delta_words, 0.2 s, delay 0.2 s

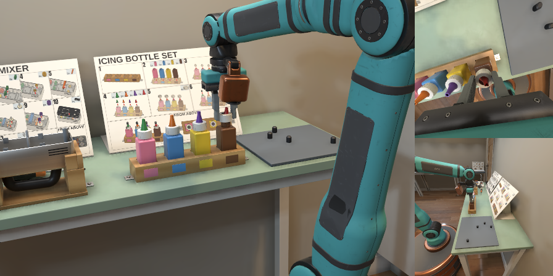R 33 371 1343, 0 100 0, 96 0 27, 35. Camera 506, -1 31 95, 100 4 0

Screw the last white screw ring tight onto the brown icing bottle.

R up 3 tipaway 0 close 10
